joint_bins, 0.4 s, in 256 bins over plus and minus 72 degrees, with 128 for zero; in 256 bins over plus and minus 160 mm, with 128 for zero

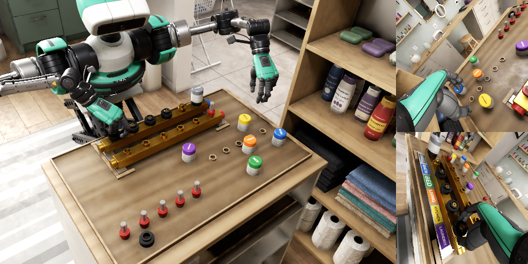R joints 144 81 -106 142 97 -63 20, 399 -153 940, 1 0 -100, 73 68 1, 34, tips 6 23 124, 26 70 125, 9 76 125, -10 41 57, -22 41 51. L joints 135 70 -95 98 97 -73 11, 574 307 1023, 0 -1 -100, -94 33 0, 47, tips 15 -16 124, 24 -78 125, 6 -78 125, -10 -40 66, -21 -39 59. Torso joints 131. Base. Camera 1216 -487 1707, -57 49 -66, 60 80 6

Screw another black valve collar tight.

128 128 128 128 128 128 128 133 132 121 128 127 137 128 127 133 128 128 127 132 128 128 130 128 128 128 128 128 128 128 126 128 128 128 128 128 128 128 128 128 128 128 128 128 128 128 128 128 128 128
